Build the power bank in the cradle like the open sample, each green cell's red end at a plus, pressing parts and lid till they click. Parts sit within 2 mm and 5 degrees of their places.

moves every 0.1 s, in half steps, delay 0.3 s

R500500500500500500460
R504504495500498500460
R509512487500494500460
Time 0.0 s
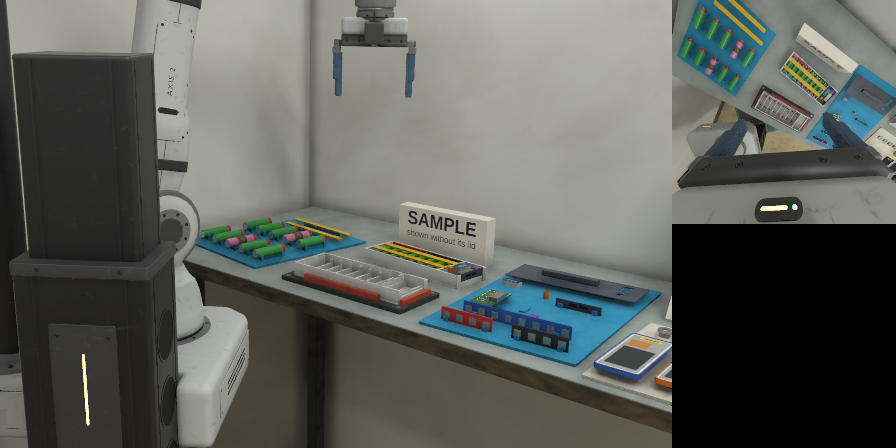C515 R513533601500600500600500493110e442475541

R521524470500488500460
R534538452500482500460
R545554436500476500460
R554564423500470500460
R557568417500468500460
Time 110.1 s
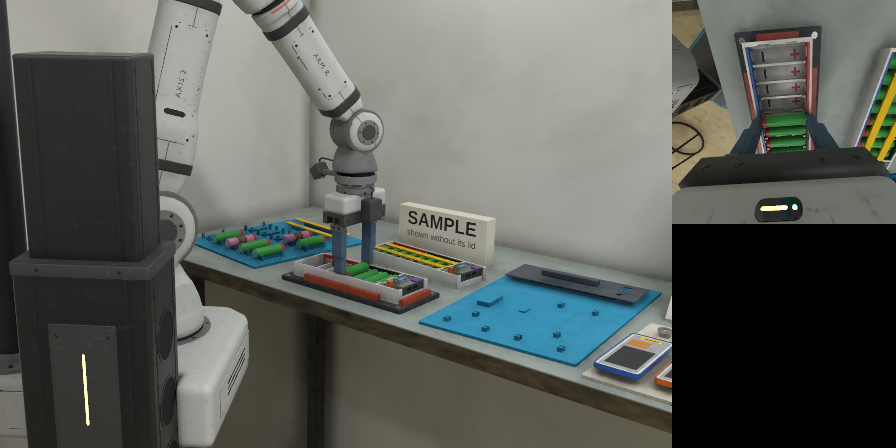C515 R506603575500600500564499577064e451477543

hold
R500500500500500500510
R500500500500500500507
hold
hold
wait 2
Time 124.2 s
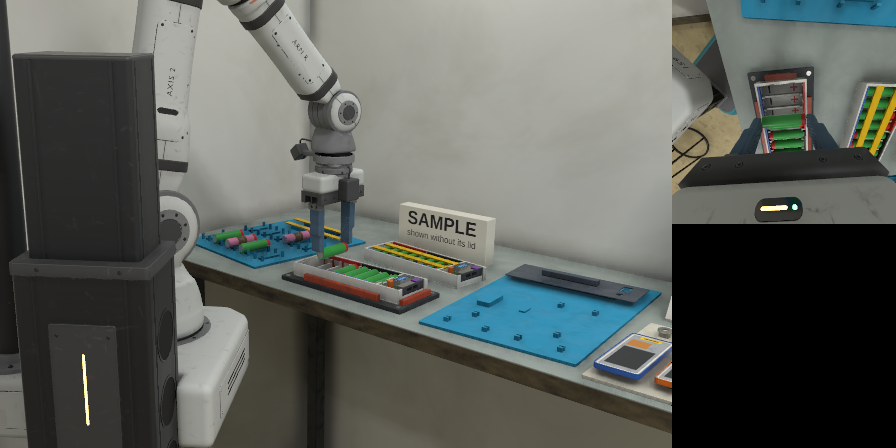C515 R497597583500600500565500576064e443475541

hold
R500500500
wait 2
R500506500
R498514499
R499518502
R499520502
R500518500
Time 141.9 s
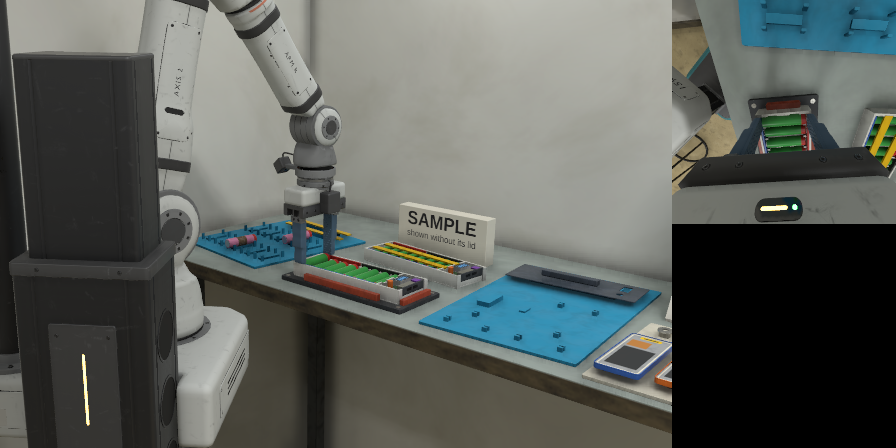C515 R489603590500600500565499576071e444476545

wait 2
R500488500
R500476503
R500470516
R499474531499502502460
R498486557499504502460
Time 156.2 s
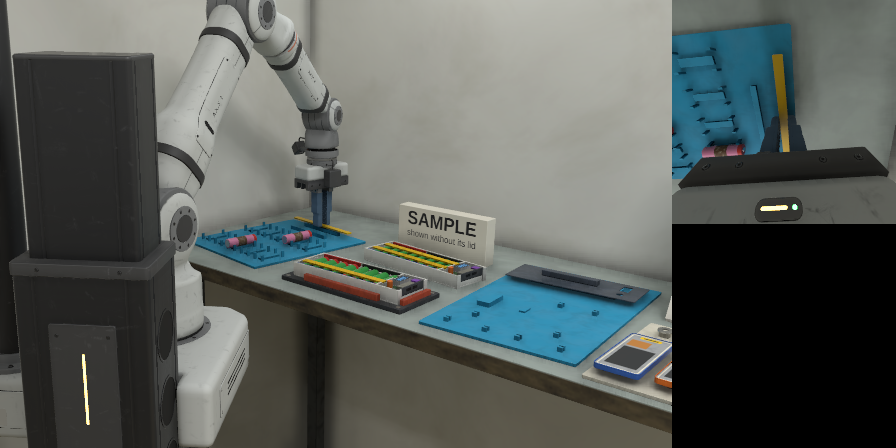C515 R490605663500600500575500566011e457498591

R515490425500496500500
R518494404499494502500
R520494390499494502500
R522492384500494500500
R522492384500494500500
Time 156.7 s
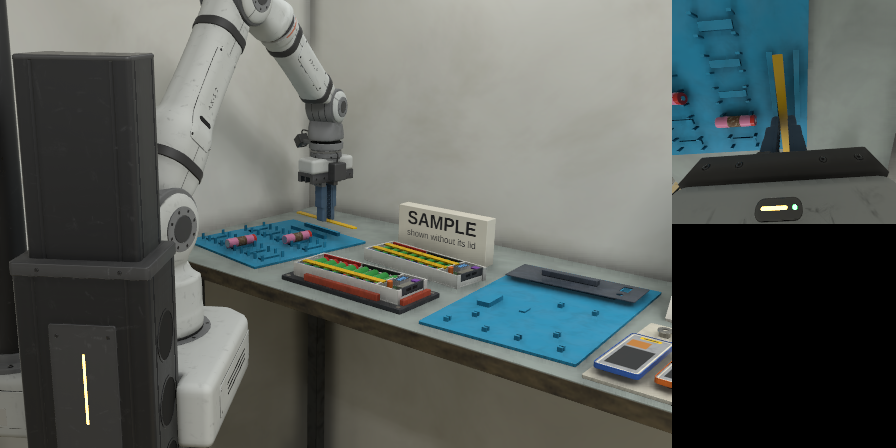C515 R493601647500600500573500569011e457490579

R522494384
R522494384497496500500
R522494384497494500500
R522494384498494499500
R522494387498494499500
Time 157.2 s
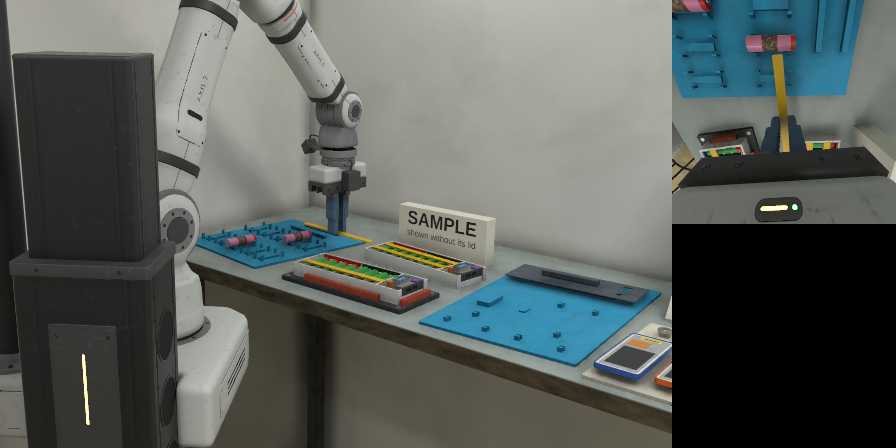C515 R499600615500600501569500572011e454481560

R520494392498494499500
R518496412498494499500
R514498432
R509504460497498500500
R504510480
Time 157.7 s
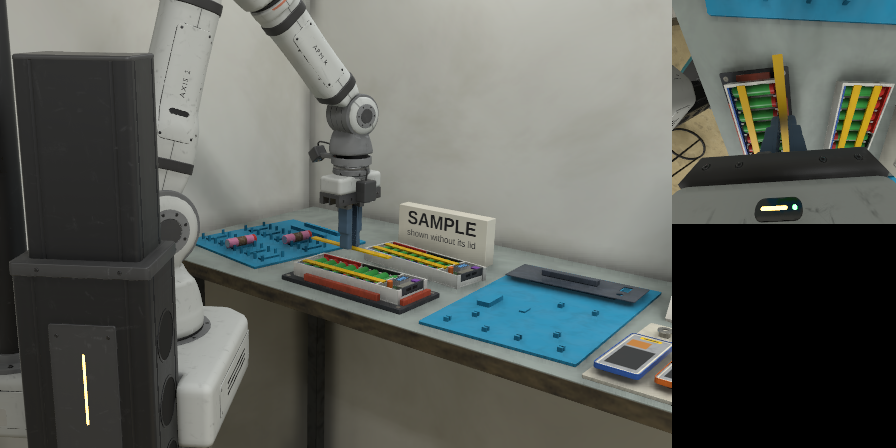C515 R505598586500600501565499576011e449477545

R502510491
hold
hold
hold
hold
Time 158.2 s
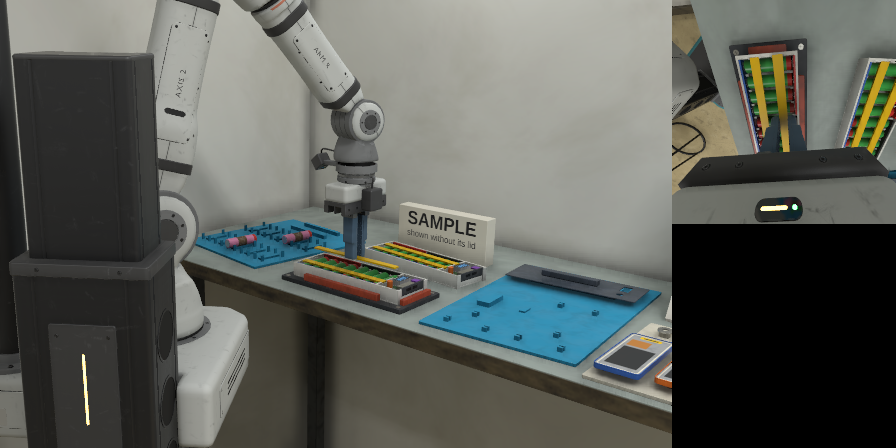C515 R506600580500600500564500576011e450477544

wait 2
R500510500
R500520500
R500522500
R500518500501502498500
R500510500
hold
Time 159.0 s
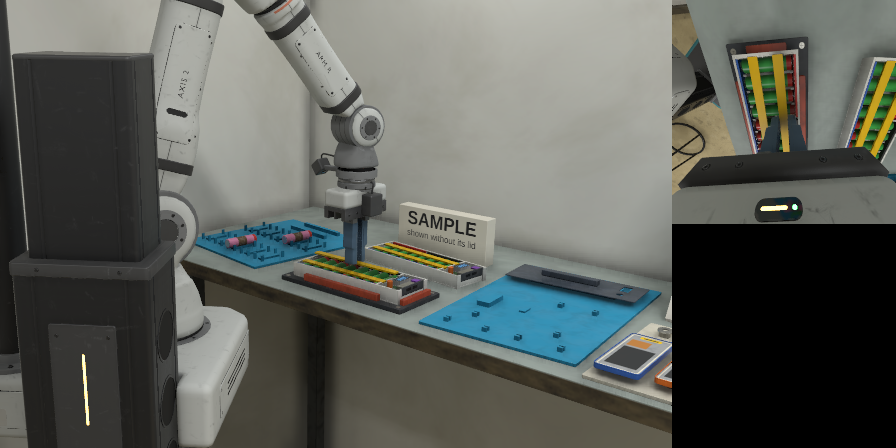C515 R506603580500600500564500576011e452477545

hold
R500508500
R500512500
R500514500
R500518500
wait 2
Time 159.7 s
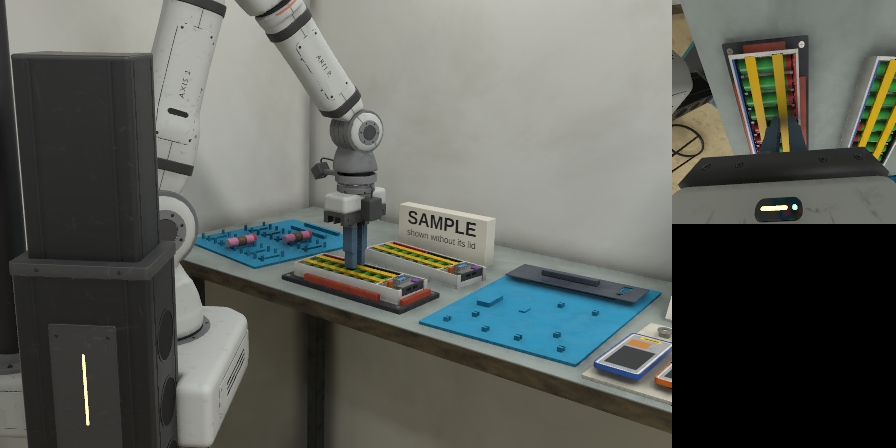C515 R506604580501600500565499576011e453477546

hold
R500510500
R500506500
R500504500
R500502500499500502510
R500502500499500502503
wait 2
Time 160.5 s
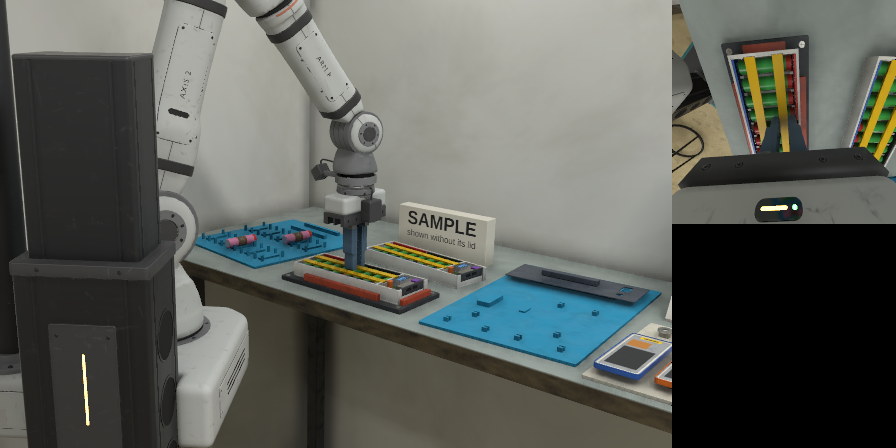C515 R506604580501600500565499576011e453478546

hold
hold
hold
hold
R500488500
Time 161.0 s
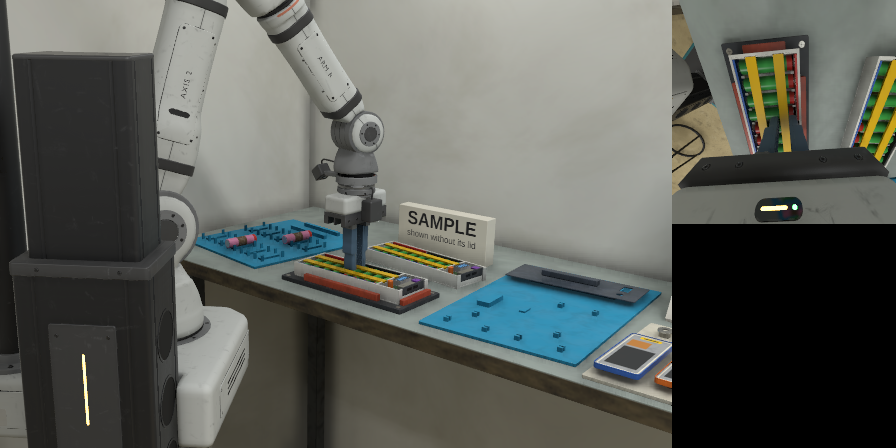C515 R506604580500600500565500576014e453478546

R503476500
R514472499
R534474498500500500512
R559484499500498500500
R582494497
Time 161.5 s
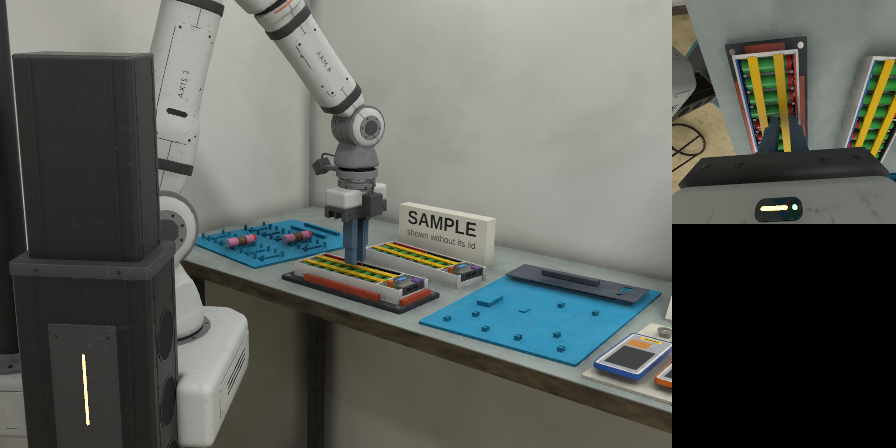C515 R508600580500600500565500576014e451477545

R603500495500498500500
R616498495
R622498495500498500500
R622498495
R622498495
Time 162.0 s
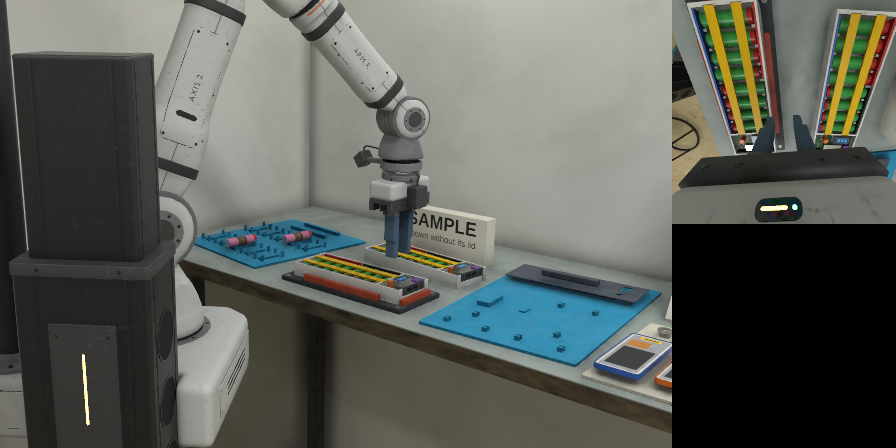C515 R531598579500600500564500577026e465482548

R622496495500498497500
R623498493
R624498495500498500500
R623498496500498500500
R619498495500498497500
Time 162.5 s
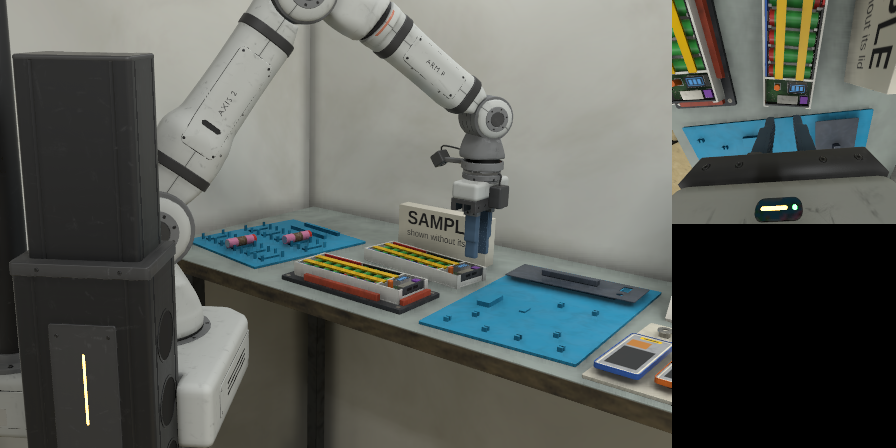C515 R565597577500600500563500578026e487494551

R606498494500498497500
R590498497
R564500500
R538500499
R517498499
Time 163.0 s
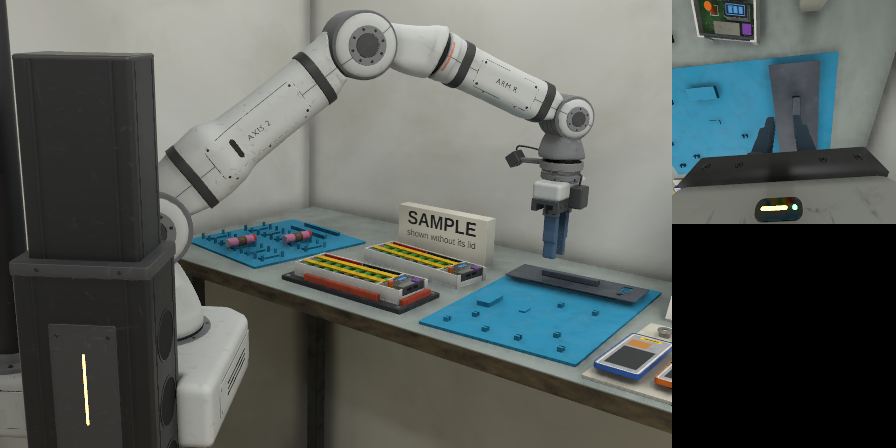C515 R595596576500600500561500579026e508514553

hold
hold
hold
hold
hold
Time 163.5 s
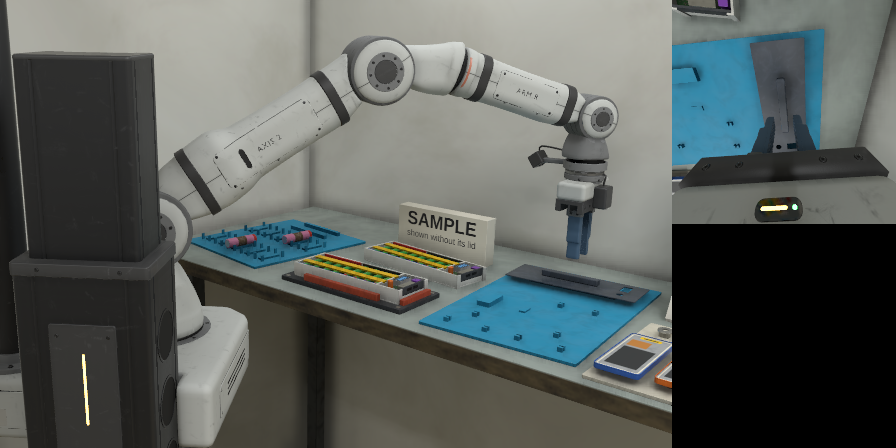C515 R600596576500600500561500579026e512519553

hold
R500510500
R500522500
R500536500
R498540499
R498536499
R500524500
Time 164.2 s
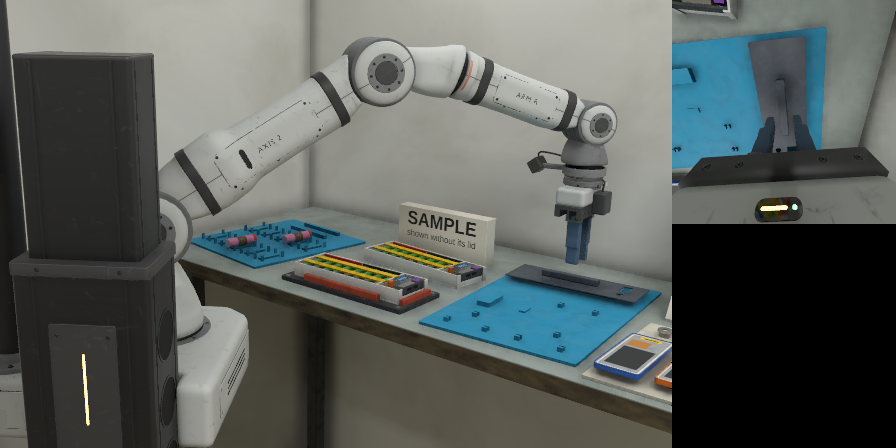C515 R600601576500600500561500579026e512521553

R500512500
hold
hold
R500500500500500500474
hold
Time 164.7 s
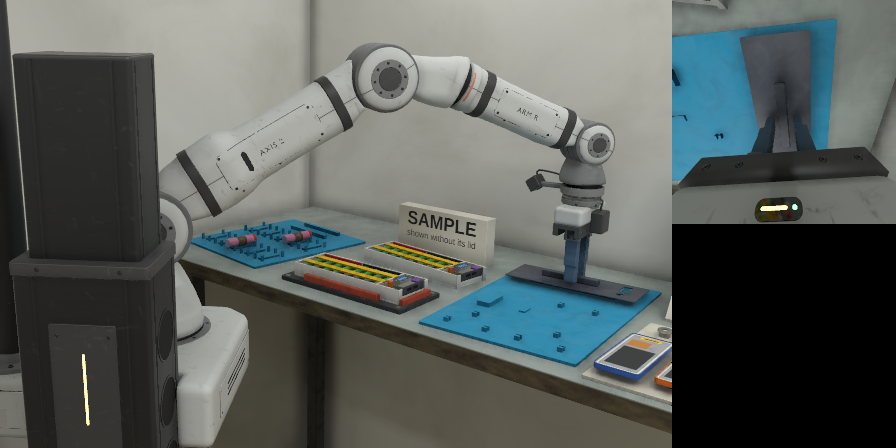C515 R600607576500600500561500579026e513522553

hold
hold
hold
hold
R500486500
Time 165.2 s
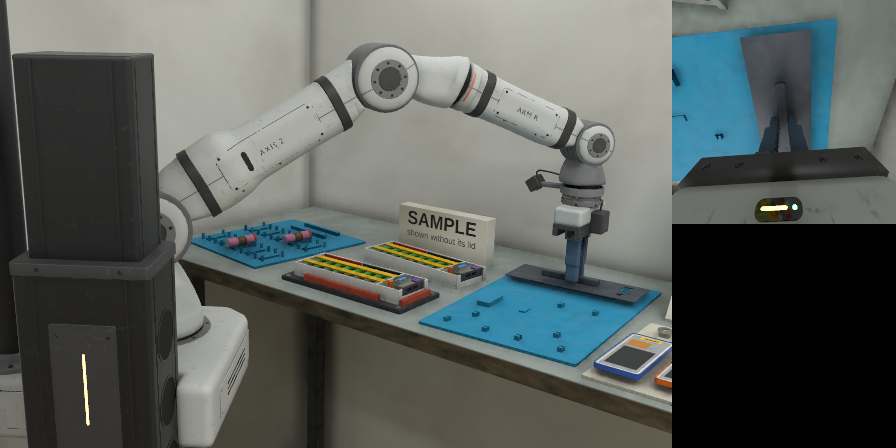C515 R600607576500600500561500579013e513522553

R497474500
R484468500
R466472499
R436482500
R411490499
R392492499500502500500
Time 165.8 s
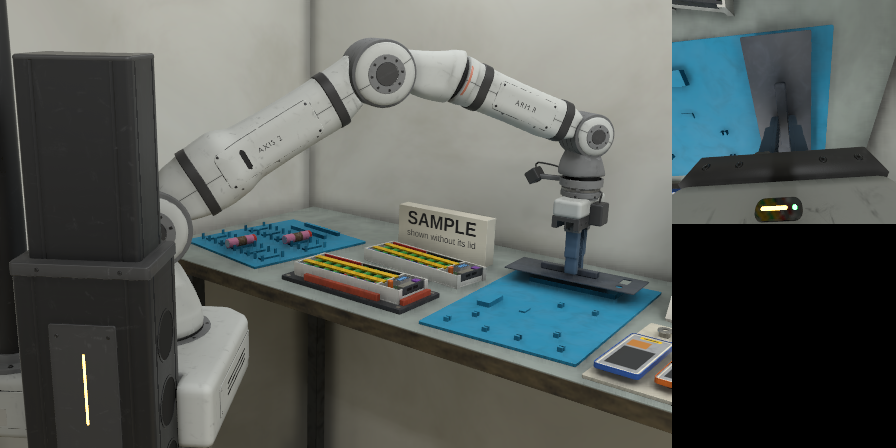C515 R597602576500600500561500579013e510516553

R379492498
R375494497500502503500
R374494498500502503500
R375494500
R374492498500502500500
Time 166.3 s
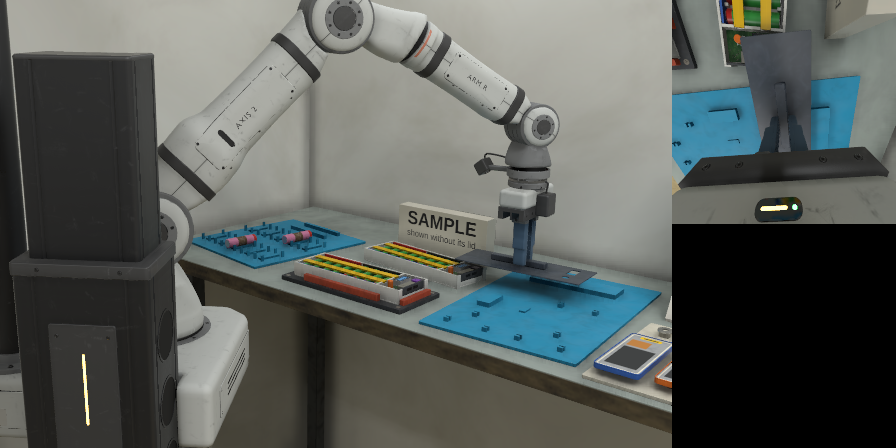C515 R570600575501600500562499578013e489495550

R375492497
R375492497500502503500
R377494498
R382494501499502502500
R402494499
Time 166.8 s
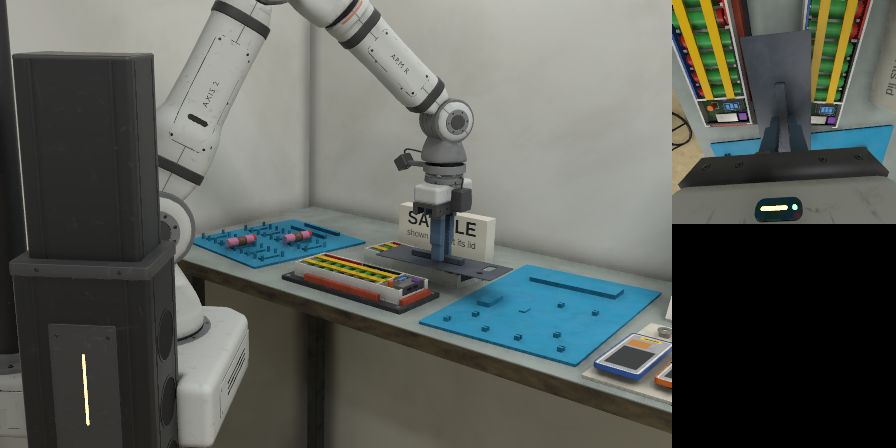C515 R536598575501600500563499577013e465481546

R423496499502502501500
R453504499
R476512500
R492510501
hold
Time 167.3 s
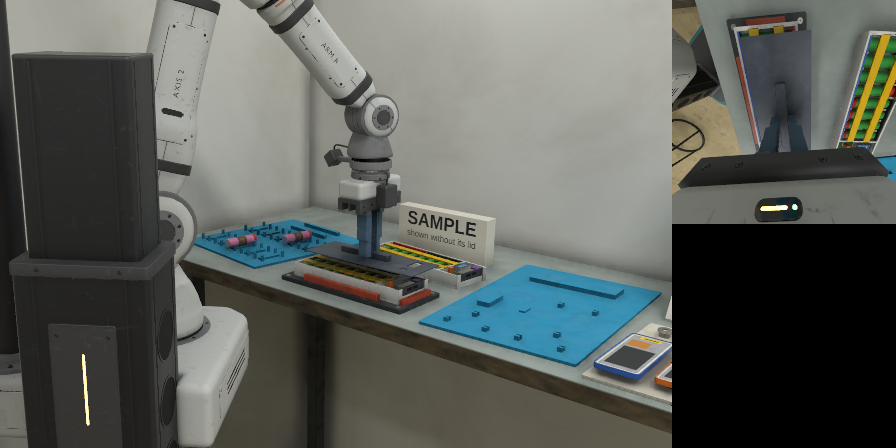C515 R509597574501600501565499576013e448476541

hold
hold
hold
hold
hold
R500508500
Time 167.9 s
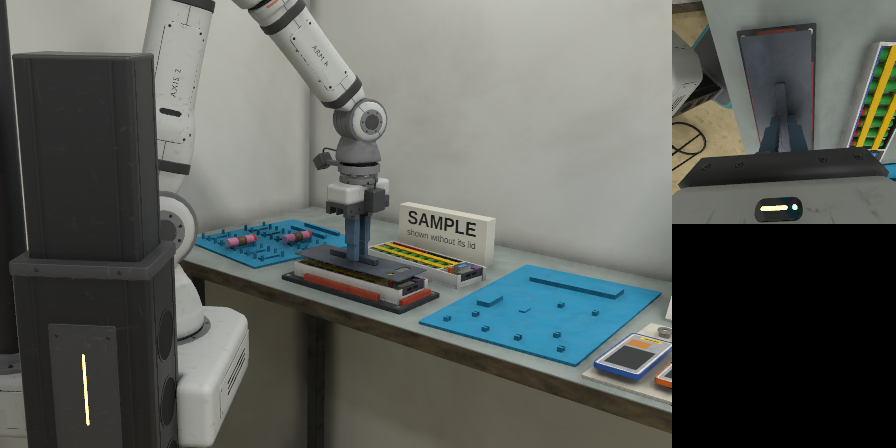C515 R507599574500600501565499576013e448476541

R500514500498500499500
R500516500
R499514502
R500508500
hold
hold
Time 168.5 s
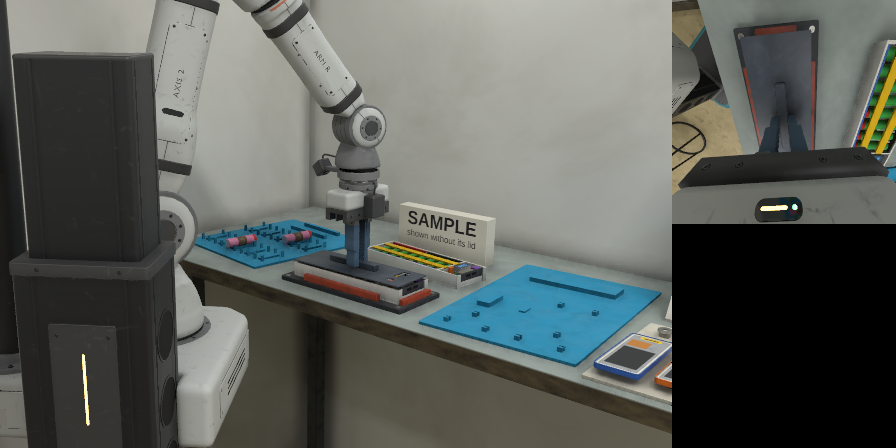C515 R507602574501600500565500576013e450477543

R500510500
R500516500
R500522500
R500526500
R500526500
R500524500499500502500
hold
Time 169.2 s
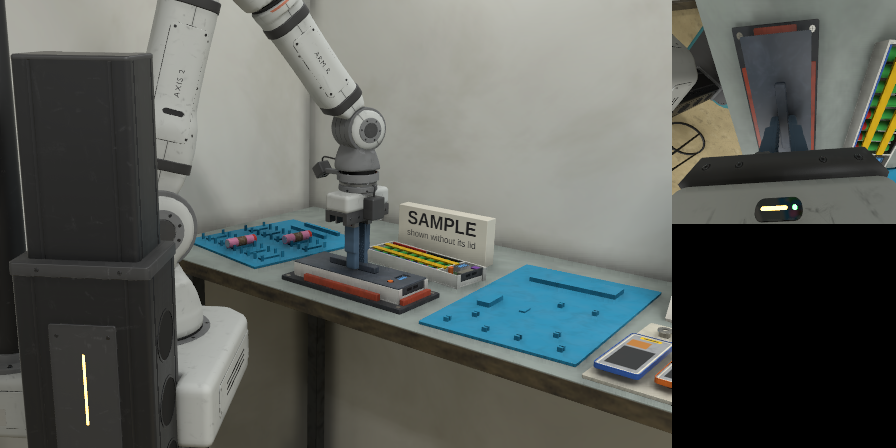C515 R507602574501600500565499576013e451477543

hold
R500510500
R500502500
hold
R500502500500500500511
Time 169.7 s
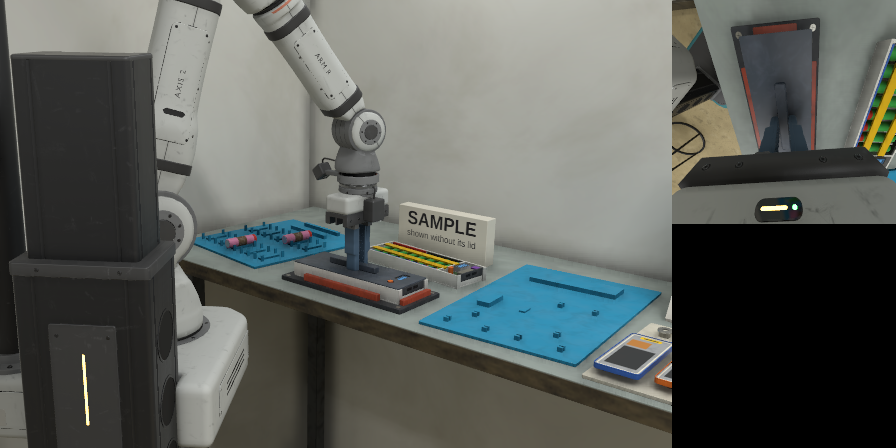C515 R507603574501600500565499576013e451477543

hold
hold
hold
hold
hold
hold
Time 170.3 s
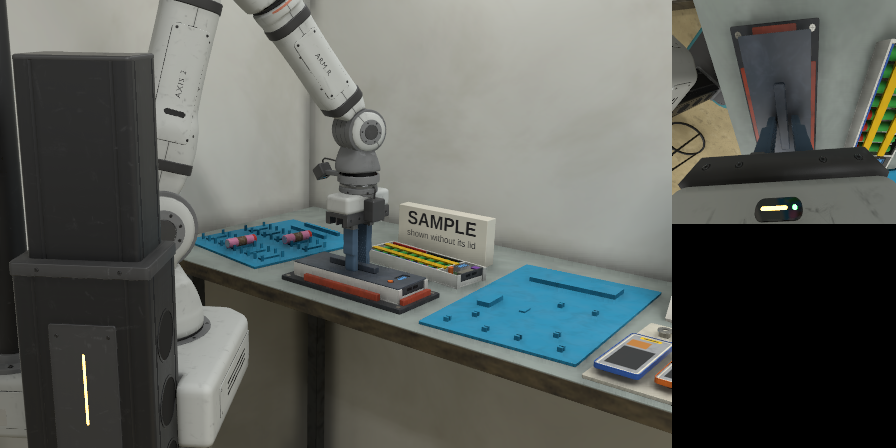C515 R507603574501600500565499576024e451477543

hold
R500490500
R498474499
R497450497
R495428493500500500536
R488410487
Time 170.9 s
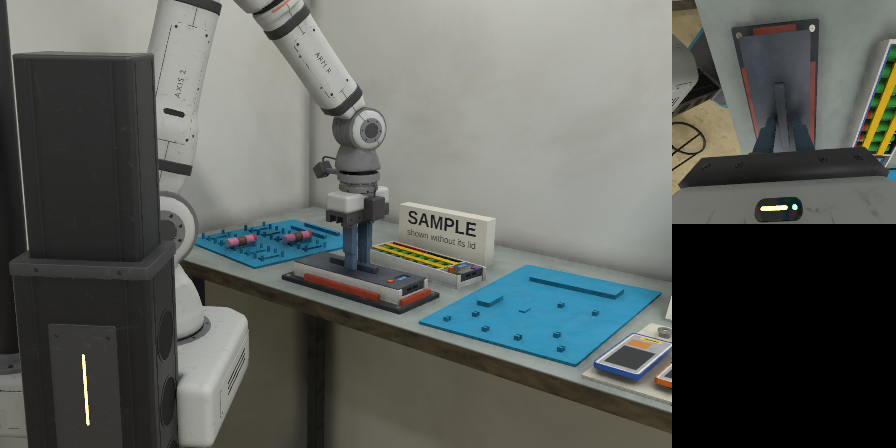C515 R507601574501600500565500576024e449476542

R483398480
R483404480
R488422484
R491446489499500502500
R492468493
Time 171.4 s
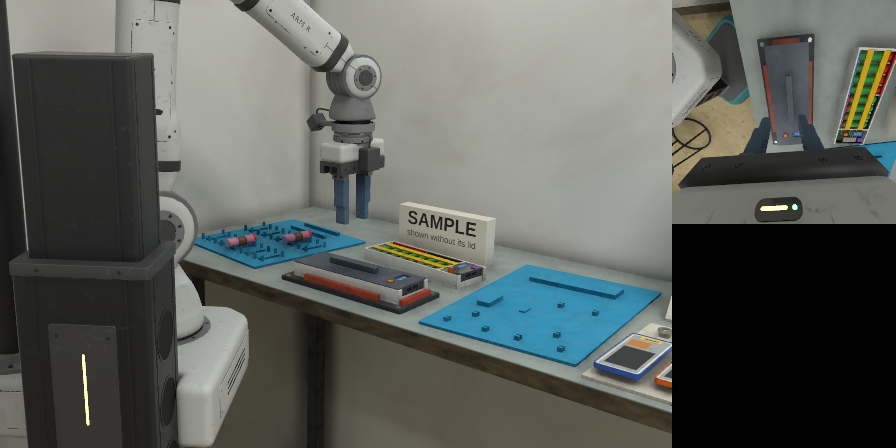C515 R504576570501600500565499576049e431474532

R497486497
hold
hold
hold
hold
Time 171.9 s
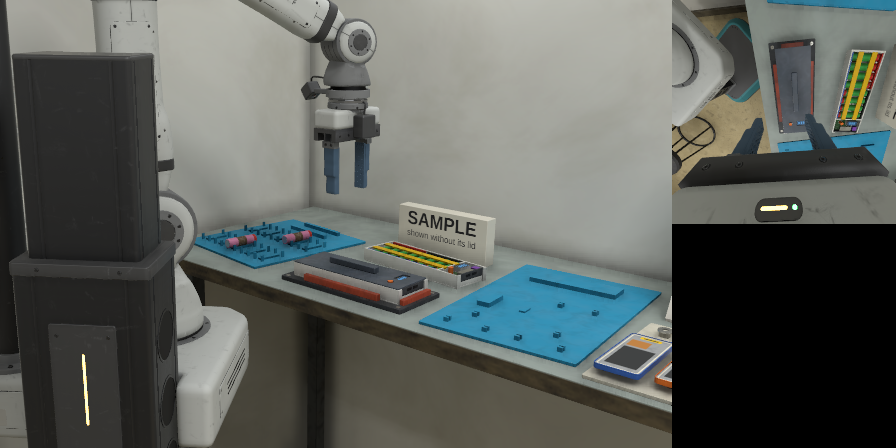C515 R502568569501600500565500576060e426474529

hold
hold
hold
hold
hold
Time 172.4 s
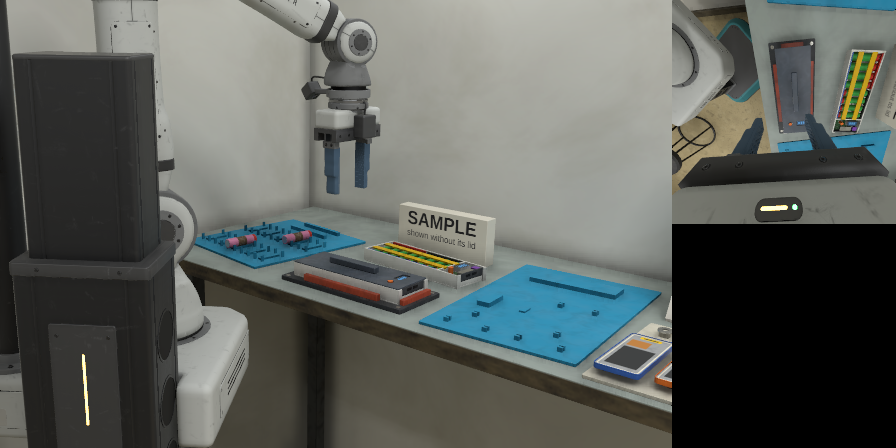C515 R502568569501600500565500576060e426474529

hold
hold
hold
hold
hold
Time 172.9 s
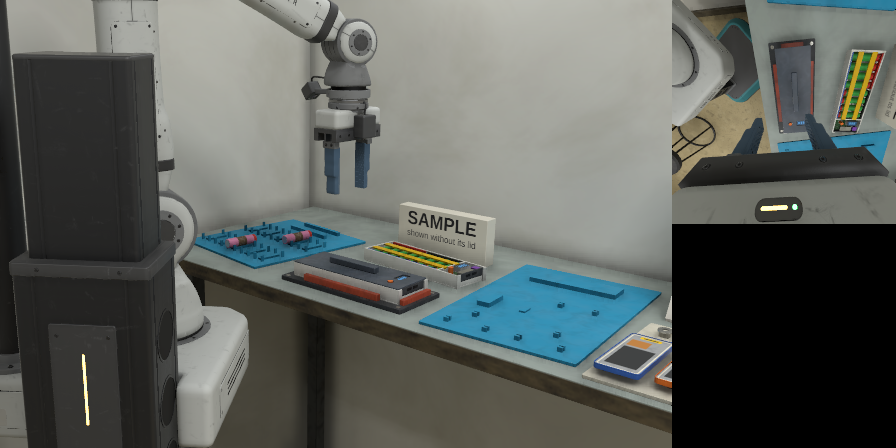C515 R502568569501600500565500576060e426474529

done
